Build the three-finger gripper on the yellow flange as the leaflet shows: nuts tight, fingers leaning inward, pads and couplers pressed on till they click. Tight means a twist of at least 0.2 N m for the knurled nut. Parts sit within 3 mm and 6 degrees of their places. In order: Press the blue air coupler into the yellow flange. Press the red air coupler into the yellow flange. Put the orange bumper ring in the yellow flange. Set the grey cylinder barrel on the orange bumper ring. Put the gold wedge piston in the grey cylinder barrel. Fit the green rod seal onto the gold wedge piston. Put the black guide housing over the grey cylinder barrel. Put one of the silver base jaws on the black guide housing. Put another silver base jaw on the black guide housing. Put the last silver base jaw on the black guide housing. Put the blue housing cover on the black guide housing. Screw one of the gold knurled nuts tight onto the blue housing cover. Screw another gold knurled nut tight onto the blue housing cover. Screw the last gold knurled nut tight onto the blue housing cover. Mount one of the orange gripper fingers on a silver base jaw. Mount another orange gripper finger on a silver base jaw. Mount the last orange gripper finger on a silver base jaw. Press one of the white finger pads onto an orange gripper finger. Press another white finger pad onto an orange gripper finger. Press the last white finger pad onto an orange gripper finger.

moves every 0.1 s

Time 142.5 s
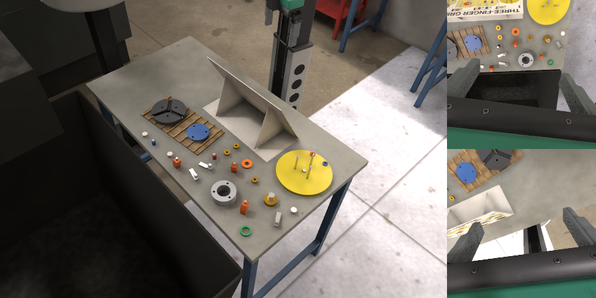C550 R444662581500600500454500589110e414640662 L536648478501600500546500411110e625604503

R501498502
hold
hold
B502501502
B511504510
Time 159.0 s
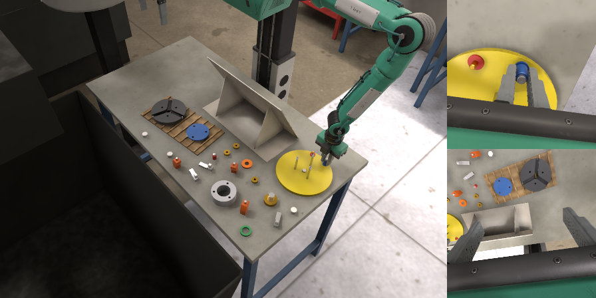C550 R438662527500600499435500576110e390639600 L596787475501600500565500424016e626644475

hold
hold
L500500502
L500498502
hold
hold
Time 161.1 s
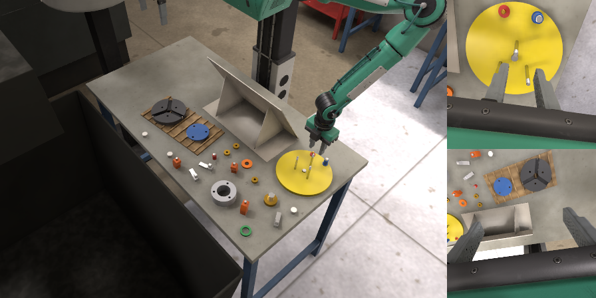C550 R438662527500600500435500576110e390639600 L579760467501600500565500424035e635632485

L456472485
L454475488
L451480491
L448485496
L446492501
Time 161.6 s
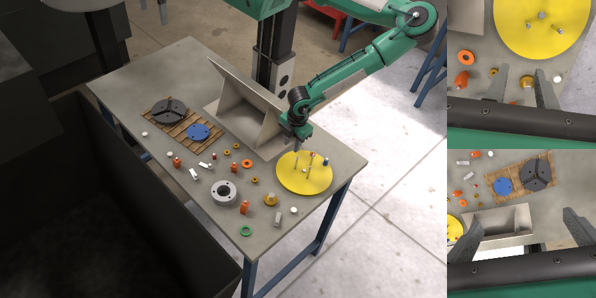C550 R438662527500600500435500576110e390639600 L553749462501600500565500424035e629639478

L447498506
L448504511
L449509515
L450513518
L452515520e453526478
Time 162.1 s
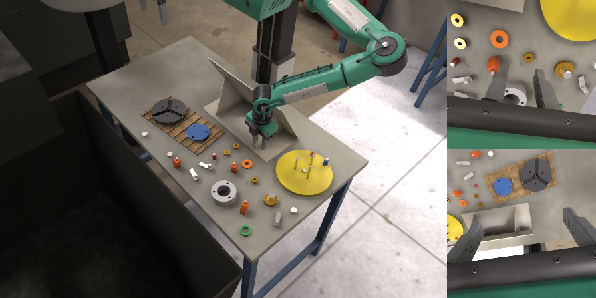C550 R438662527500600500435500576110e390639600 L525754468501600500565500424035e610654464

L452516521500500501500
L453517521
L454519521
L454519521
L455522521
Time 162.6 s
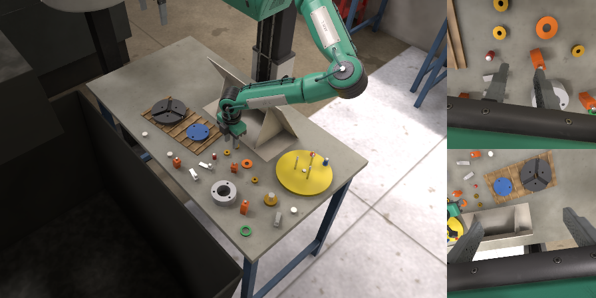C550 R438662527500600500435500576110e390639600 L500764479500600500565500424035e584668457

L458525520
L466528516e458524503
L474529512e466521505
L486526508e478517505
L495521504
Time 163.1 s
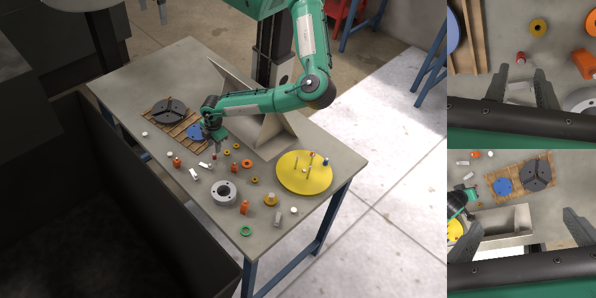C550 R438662527500600500435500576110e390639600 L486779485500600500565500424035e565680459

L500511501
hold
L500499502
hold
hold
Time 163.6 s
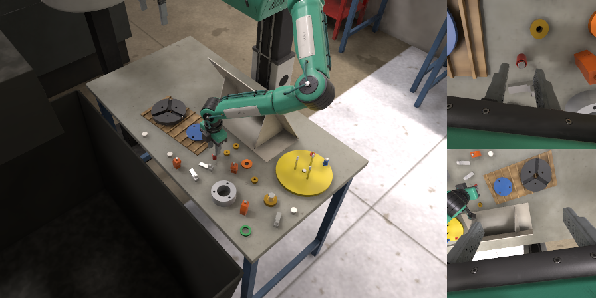C550 R438662527500600500435500576110e390639600 L486781485500600500565500424035e564682459

hold
L500506501
L500513501
L501518501
L501518501
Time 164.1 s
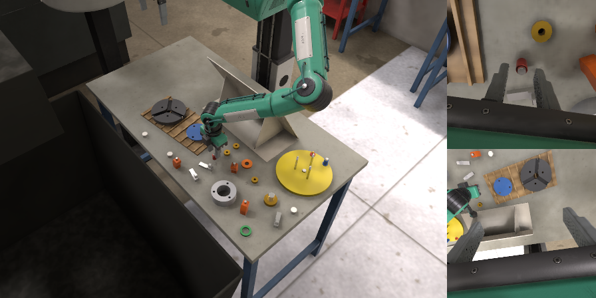C550 R438662527500600500435500576110e390639600 L486788485500600500565500424035e563684460

L500515501
L500511502
hold
L500501501
L500499501
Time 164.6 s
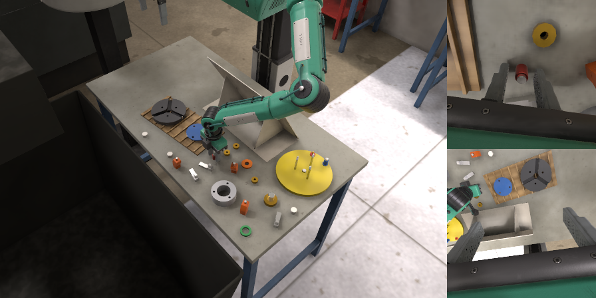C550 R438662527500600500435500576110e390639600 L486792485500600500565500424035e562687462

L500499501500500500465
hold
hold
hold
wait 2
L502486501
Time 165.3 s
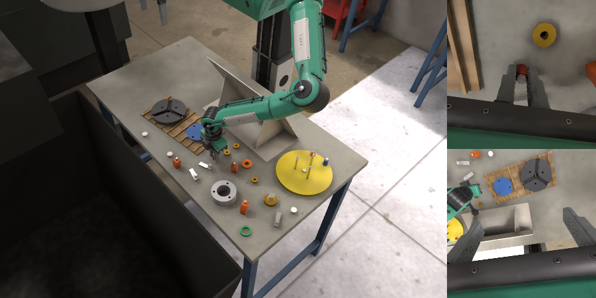C550 R438662527500600500435500576110e390639600 L486791485500600500565500424016e562687462

L504472499e507484493
L514463494e517476490
L525462488
L534464482
L538467480
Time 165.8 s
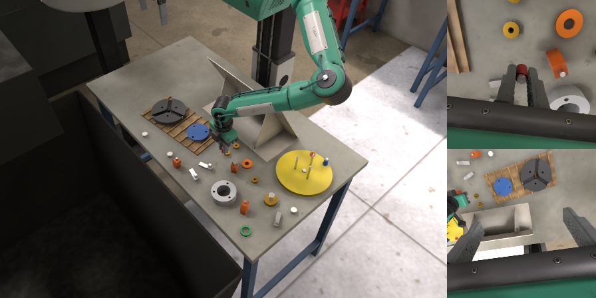C550 R438662527500600500435500576110e390639600 L498773478500600500565500424016e575675458

L541472478
L541474477
L541474477
L542474478
L543475478
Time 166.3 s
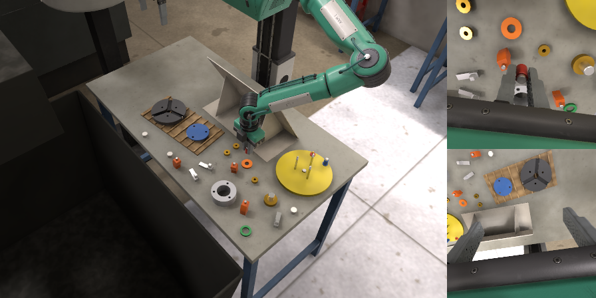C550 R438662527500600500435500576110e390639600 L520759465500600500565500424016e599660460

L543476478
L545478480
L548481485
L551486492
L552491499
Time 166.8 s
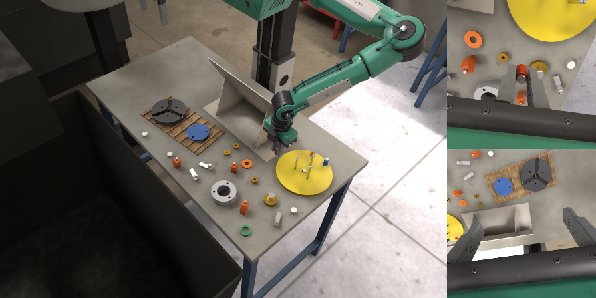C550 R438662527500600500435500576110e390639600 L545750457500600500565500424016e621646471

L551499510
L549507520
L544514527e519487518
L539518532
L535522535
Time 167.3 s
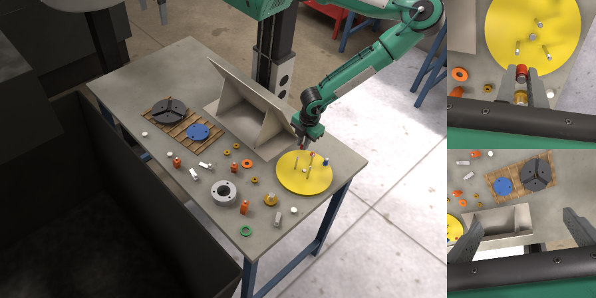C550 R438662527500600500435500576110e390640600 L569756469500600500565500424016e633636482

L534525537
L531527535
L529529533
L525532527
L518533521
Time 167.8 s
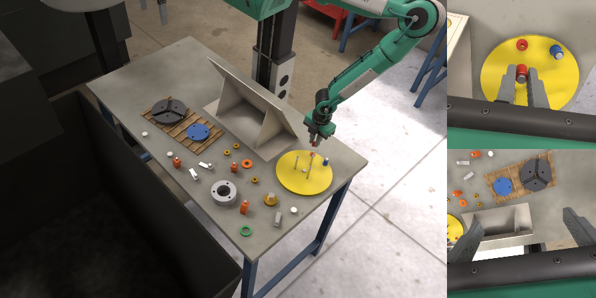C550 R438662527500600500435500576110e390640600 L584773485500600500565501424016e632636481

L510528512
L503521505
L500511502
L500503502
hold
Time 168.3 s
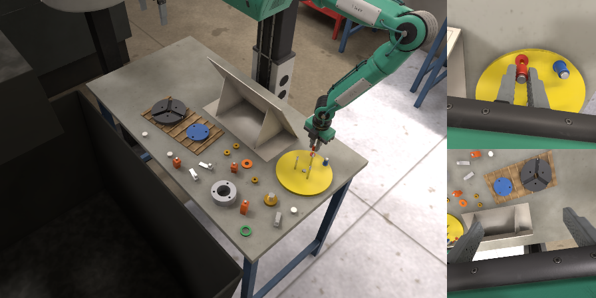C550 R438662527500600500435500576110e390640600 L585780487500600501565501424016e627643476

hold
hold
hold
L500505500
L500510500
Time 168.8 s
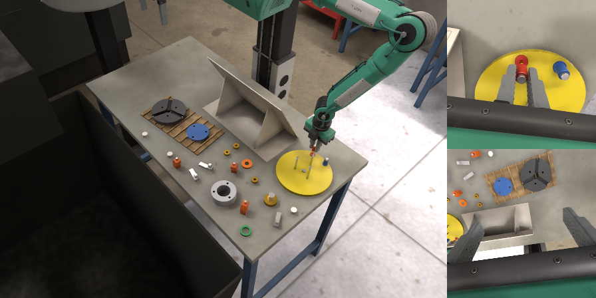C550 R438662527500600500435500576110e390640600 L585782487500600501565501424016e627643476

L500510501
L500506501
L500504502
L500505502
L500507501
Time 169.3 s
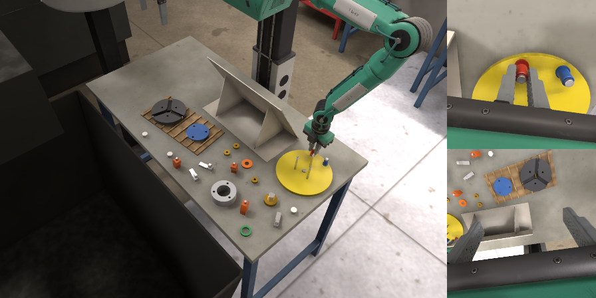C550 R438662527500600500435500576110e390640600 L585786487500600501565501424016e624647474

L500506501
L500505501
L500504501
L500503501500500500500
hold
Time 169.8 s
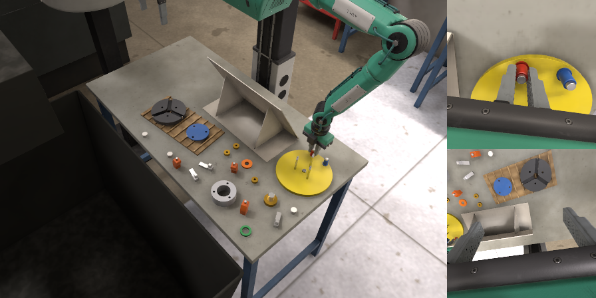C550 R438662527500600499435500576110e390639600 L585787487500600501565501424016e623648473

hold
L500501501
L500499501
L500498501
hold
hold
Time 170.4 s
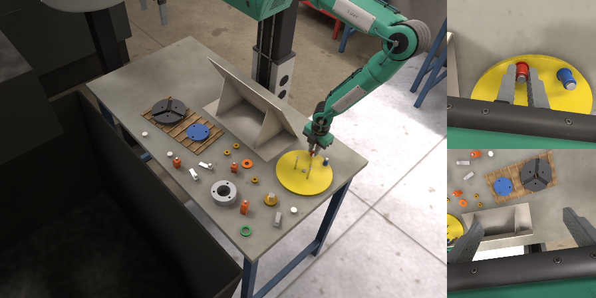C550 R438662527500600500435500576110e390640600 L585787487500600501565501424016e623648473

L500498501500500500515
L500498501500500500511
hold
hold
L500492502
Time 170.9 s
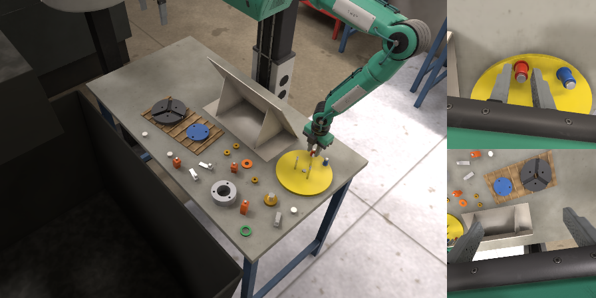C550 R438662527500600500435500576110e390640600 L585787486500600501565501424027e623648473

L500479502
L498468500500503500533
L494461497500508500500
L490465494500513500500
L487475490500516500500e509489509
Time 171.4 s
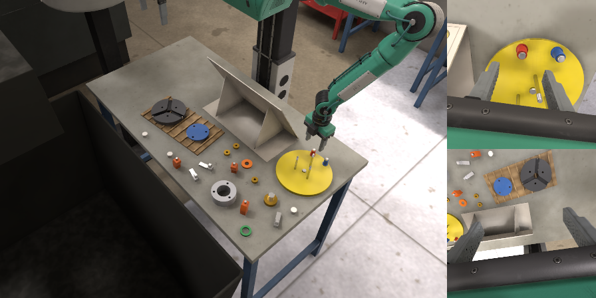C550 R438662527500600500435500576110e390640600 L583772485500600501556501417060e631637480

L485484488500518500500e504497504
L484490487500519500500
L485493488500519500500
L485495489500519500500
L484496489500519500500
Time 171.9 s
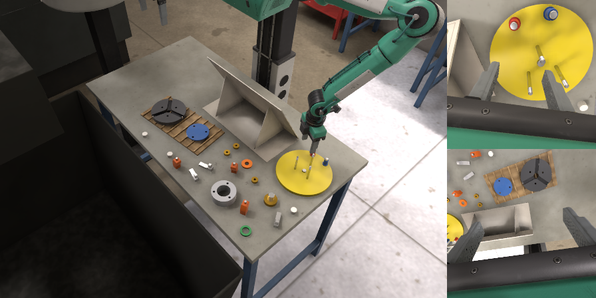C550 R438662527500600500435500576110e390640600 L575766478500600501525501403060e631637480

L484497488500519500500
L484498487500519501500
L484499487500519501500
L484500488499519500500
L484501489499519500500
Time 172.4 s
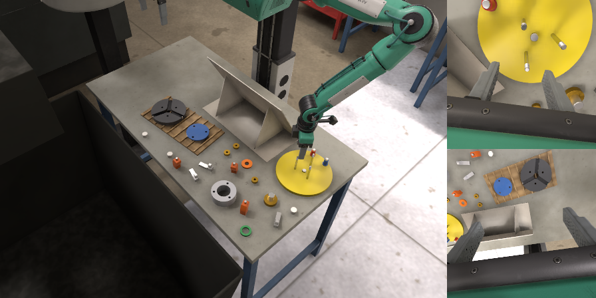C550 R438662527500600500435500576110e390640600 L566766470500600501489501401060e627641476

L484501488500519500500
L483501489500518500500
L483500490500518500500
L482500490500519500500
L482500491499519500500
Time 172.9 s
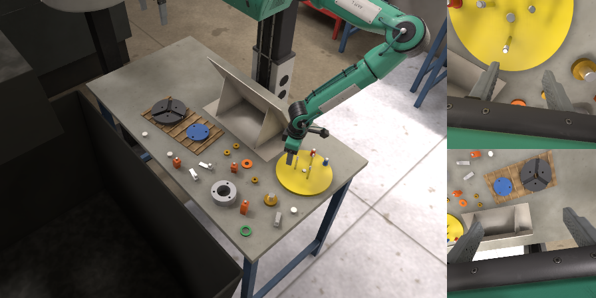C550 R438662527500600500435500576110e390639600 L557767464500600502456502410060e622646472

L481501492499519501500
L481501494500519501500
L480500496500519500500
L480500498500519500500
L479500500500519500500
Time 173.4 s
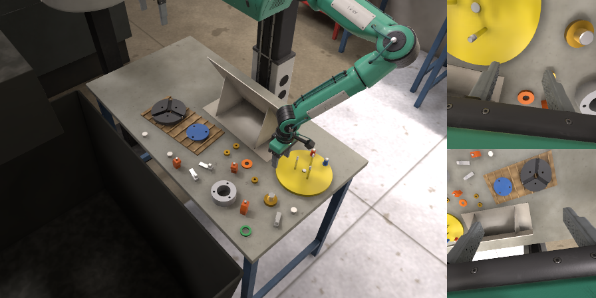C550 R438662527500600500435500576110e390639600 L547768460500600501427501431060e616651468

L479499503500518500500e484509491
L480499505499518500500e484507491
L481499507499519500500
L481499510500519501500
L482499512500519501500
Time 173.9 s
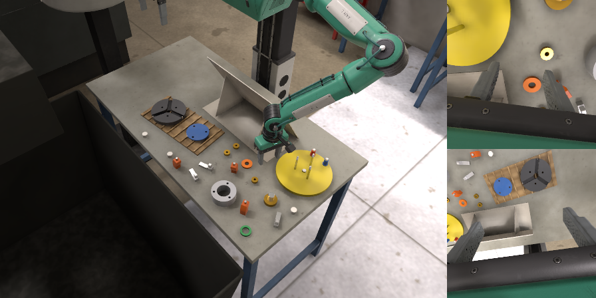C550 R438662527500600500435500576110e390639600 L536768462500600501408500460060e609655465

L483499513500519500500
L484499515500519500500
L484500515500519500500
L485501515500519500500
L484503515500519500500
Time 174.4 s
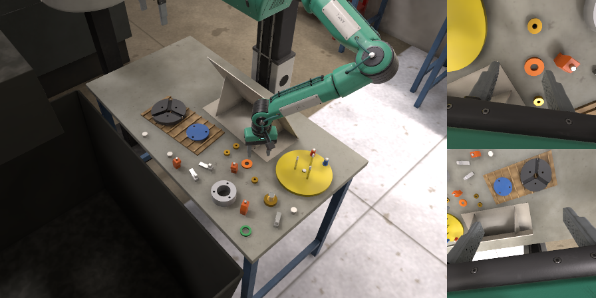C550 R438662527500600500435500576110e390639600 L527769469500600501400500495060e603659462

L485506515500518501500
L485510514499518501500
L487516513499518500500e477512494
L488524512500517500500
L491527509500512500500
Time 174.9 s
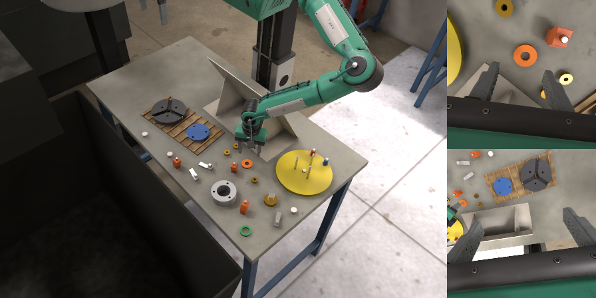C550 R438662527500600500435500576110e390639600 L520776476500600501404500528060e593665459

L496525505500506500500
L499517503
hold
hold
L500499501
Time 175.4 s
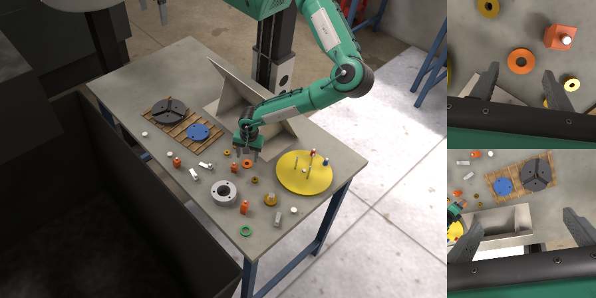C550 R438662527500600500435500576110e390639600 L519784477500600501406500533060e589670459

hold
L500505501
L500514501
L501520501
L500520501
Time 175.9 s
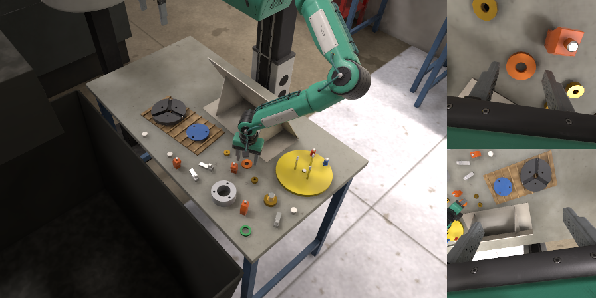C550 R438662527500600500435500576110e390639600 L519790477500600501406500533060e587673459

L500514502
L500506502
L500500501
hold
L500498501500501500460
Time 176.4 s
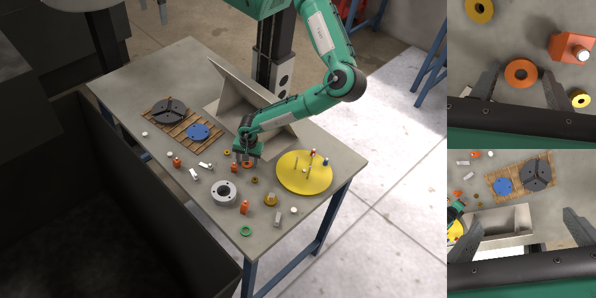C550 R438662527500600500435500576110e390639600 L519794477500600501406499533060e585675460

L500499501500501500460
L500499501499500500460
L500499502499500500490
L500499502500500500490
L501499501500500500490
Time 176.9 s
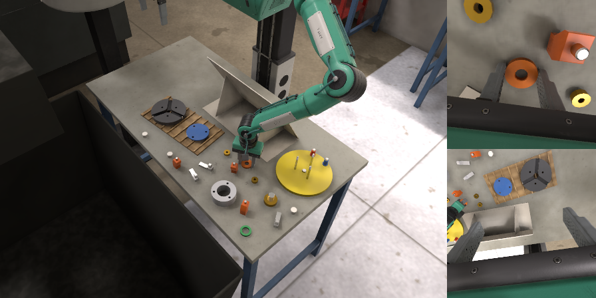C550 R438662527500600500435500576110e390639600 L519794477500600501406500534043e585675460

hold
hold
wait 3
L501486501
L503472499500499500500
L512463492500495500500
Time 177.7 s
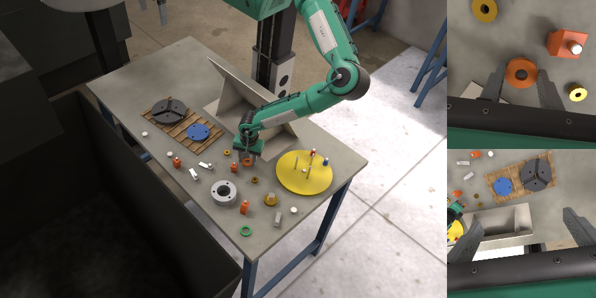C550 R438662527500600500435500576110e390639600 L519788476500600500406500533043e588672460

L524462485500491500500
L534467478500488500500
L539473476501487500500
L544476479501486500500
L547478485500486500500
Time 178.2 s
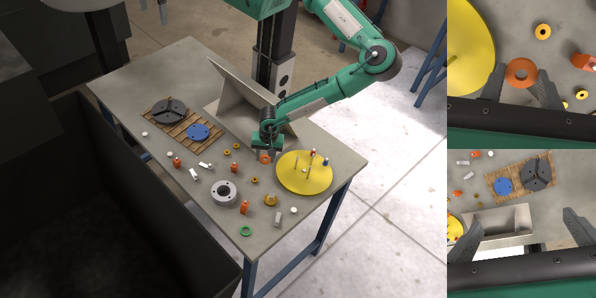C550 R438662527500600500435500576110e390639600 L537772465500600501401499513043e608656464

L550479493500486500500
L551480500500486500500
L552482505500486499500
L551486508500487499500
L544497508500490500500e521482518
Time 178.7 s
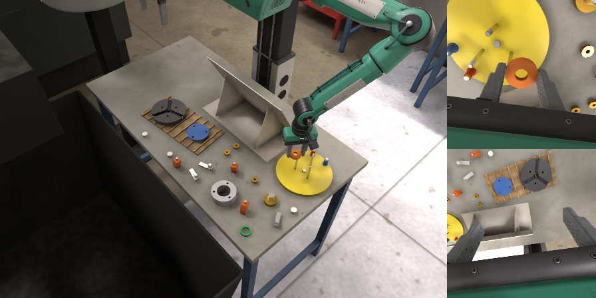C550 R438662527500600500435500576110e390639600 L564763464500600501401500487043e628640477

L535508507500493500500e512492511
L520515504
L508517502
L501511501500499499500
L501503501
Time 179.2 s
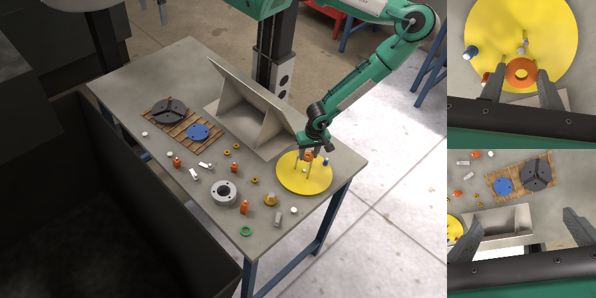C550 R438662527500600500435500576110e390640600 L574769466500600501402500480043e629640478

hold
hold
hold
hold
L499509501
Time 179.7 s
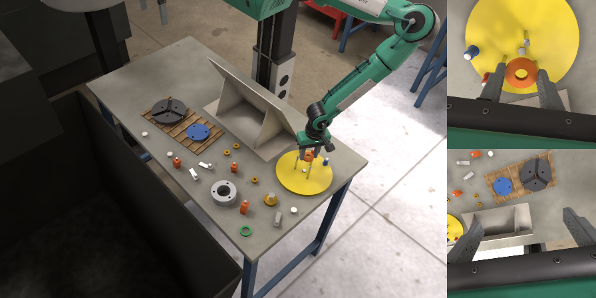C550 R438662527500600500435500576110e390640600 L574769466500600501402500480043e629640478

L499518501
L500524501
L501525501
L501525501
L500524501
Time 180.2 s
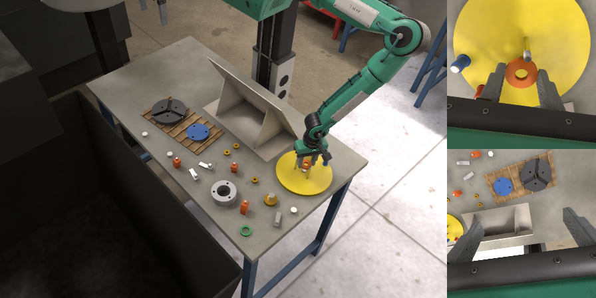C550 R438662527500600500435500576110e390640600 L574782465500600501402500480043e622647472

L500519502
L500512502
L500507501
L500505501
L500504502
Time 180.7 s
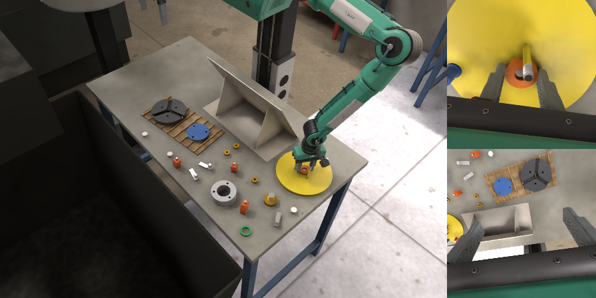C550 R438662527500600500435500576110e390640600 L574789465500600501402500480043e618652470

L500504502
L500503501
hold
hold
L500500501499500500515
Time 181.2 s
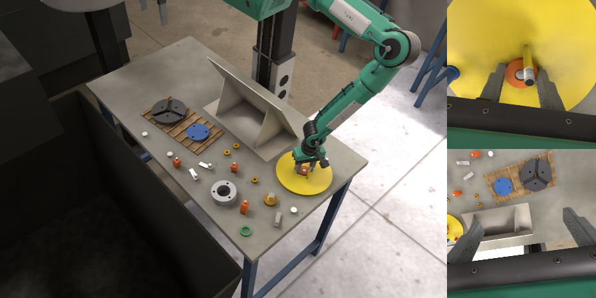C550 R438662527500600500435500576110e390640600 L574790466500600501402500480043e618653469

L500500501499500500508
hold
L501499502500500500500
L501496502
L500485502
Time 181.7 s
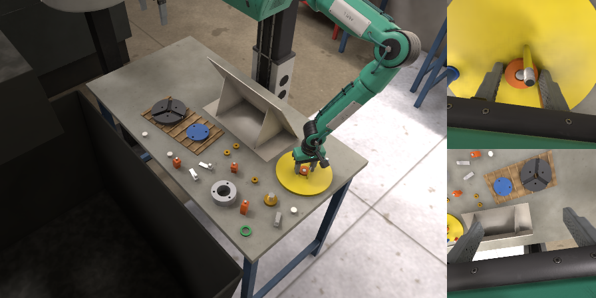C550 R438662527500600500435500576110e390640600 L574790466500600501402500480051e618653470

L500471502
L500458502
L499451502500500500540
L494454500500500500540
L486463497500500500540
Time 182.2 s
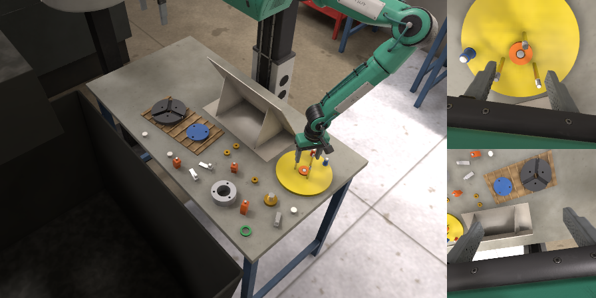C550 R438662527500600500435500576110e390640600 L573770465500600500402500480078e628640477

L471476492501500500532
L457487487
L448495484
L446499483
L447502484e464523475
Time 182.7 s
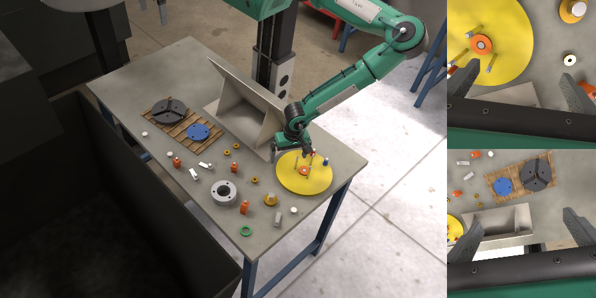C550 R438662527500600500435500576110e390640600 L551763458500600501402500480110e620647471

L447503484
L446503483
L447505484
L447505484
L447505484
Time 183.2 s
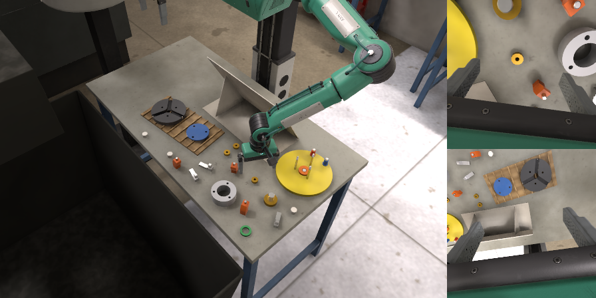C550 R438662527500600500435500576110e390639600 L523766448500600501402501480110e599658460

L448507484
L449510484
L455515487e452518493
L464520490e456516496
L479521494e470515500
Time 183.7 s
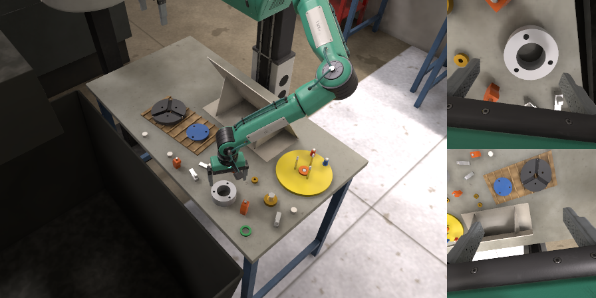C550 R438662527500600500435500576110e390639600 L498774440500600502402501480110e575668455

L492519498
L499512501498500501500
L501503501
hold
L500498501500500500500
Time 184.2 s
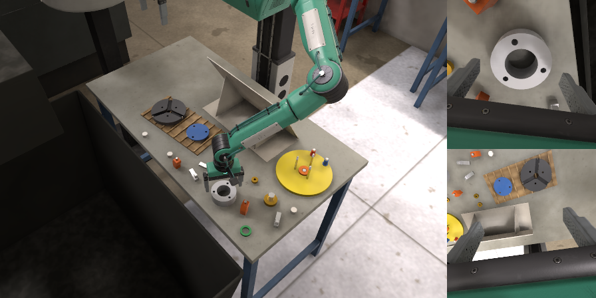C550 R438662527500600500435500576110e390639600 L495780439500600500402500480110e571671456

L500499502
L500500502
L501507502
L501514501
L500519501
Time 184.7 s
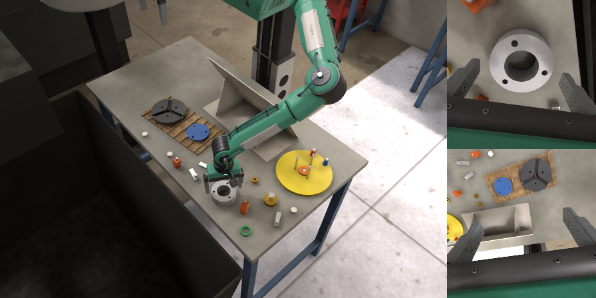C550 R438662527500600500435500576110e390639600 L496783439500600500402500480110e570673456

L499520501
L500518502
L500512502500500500500
L501506501
L501501501
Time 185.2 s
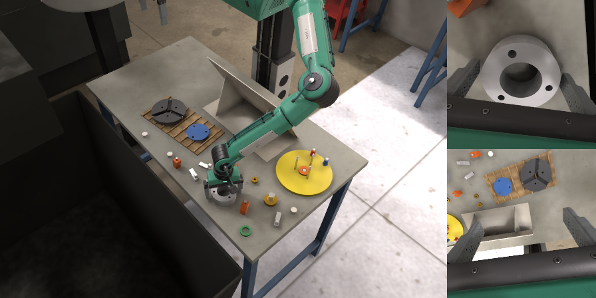C550 R438662527500600500435500576110e390639600 L495791439500600501402500480110e566678458

hold
L500498502500500500460
L500498501500500500460
L500498501500500500460
L500498501500500500490
